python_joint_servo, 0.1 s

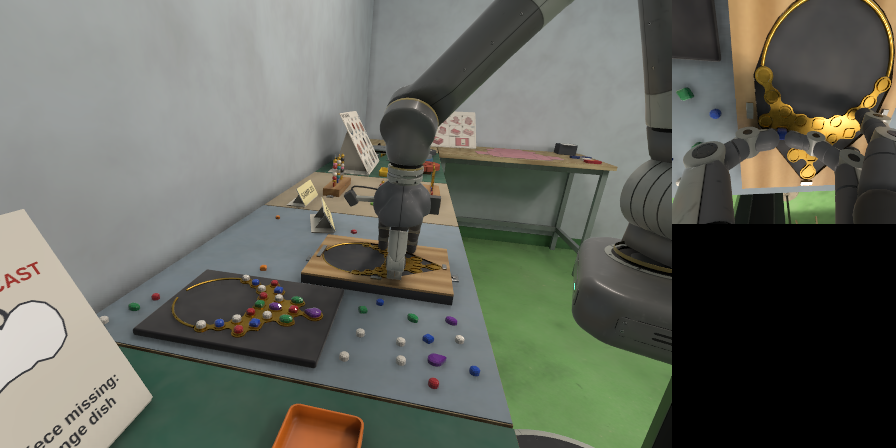R joints -37 14 -15 125 -15 48 80, 455 142 829, 3 -9 -100, 37 -92 10, 6, tips 0 -18 158, 30 100 173, 0 11 160, -30 100 174. Torso joints 624. Base. Camera 217 746 1134, 50 -80 -33, -84 -54 5
arm.servo_j([-0.652, 0.253, -0.267, 2.181, -0.265, 0.838, 1.401])
arm.gripper.move(0.006)
arm.move_thumb(0.000, -0.018, 0.158)
arm.move_index(0.030, 0.100, 0.173)
arm.move_middle(0.000, 0.011, 0.160)
arm.move_ring(-0.030, 0.100, 0.174)
torso.move(0.624)
base.move(0.000, 0.000, 0.000)

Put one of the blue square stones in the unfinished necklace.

arm.servo_j([-0.640, 0.246, -0.264, 2.183, -0.252, 0.840, 1.381])
arm.gripper.move(0.011)
arm.move_thumb(0.000, -0.021, 0.158)
arm.move_index(0.030, 0.099, 0.173)
arm.move_middle(0.000, 0.014, 0.160)
